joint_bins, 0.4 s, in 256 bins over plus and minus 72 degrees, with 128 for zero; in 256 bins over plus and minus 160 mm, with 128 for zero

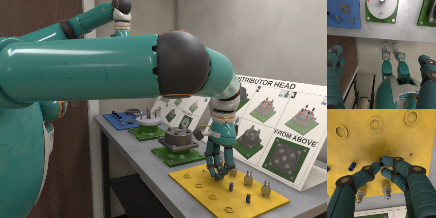R joints 92 62 -87 82 99 -75 -45, 543 -271 34, 1 1 -100, 12 99 1, 0, tips 0 -10 146, 12 9 147, -12 6 146. L joints 110 64 -66 100 -68 104 -26, 432 173 275, 0 0 -100, 0 -100 0, 126, tips 0 75 145, 12 -74 147, -12 -74 147. Torso joints 475. Base. Camera 109 -726 355, 48 85 -23, 87 -49 2

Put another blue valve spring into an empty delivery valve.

129 129 129 128 129 126 128 0 128 128 128 128 128 128 128 128 128 128 128 128 128 128 128 128 255 128 128 128 128 128 128 128 128 128 128 128 128 128
